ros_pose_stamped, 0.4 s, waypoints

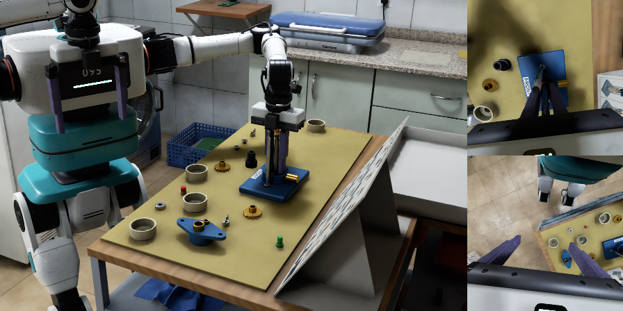R 363 -85 277, 0 0 -100, 0 100 0, 128. L 419 378 64, 0 0 -100, 88 47 0, 24. Base. Camera 1451 -457 713, -75 51 -42, 56 83 1
right_pose: {position: {x: 0.3630, y: -0.0850, z: 0.2773}, orientation: {x: 0.000, y: -1.000, z: 0.000, w: 0.000}}
right_gripper: {position: 0.1280}
left_pose: {position: {x: 0.4191, y: 0.3782, z: 0.0638}, orientation: {x: 0.515, y: 0.857, z: 0.002, w: 0.002}}
left_gripper: {position: 0.0237}
base: {forward: 0.0000, left: 0.0000, turn_left: 0.000}

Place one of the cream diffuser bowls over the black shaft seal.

right_pose: {position: {x: 0.3678, y: -0.0814, z: 0.2672}, orientation: {x: -0.044, y: -0.999, z: 0.000, w: 0.000}}
right_gripper: {position: 0.0880}
left_pose: {position: {x: 0.4190, y: 0.3781, z: 0.0746}, orientation: {x: 0.515, y: 0.857, z: 0.002, w: 0.001}}
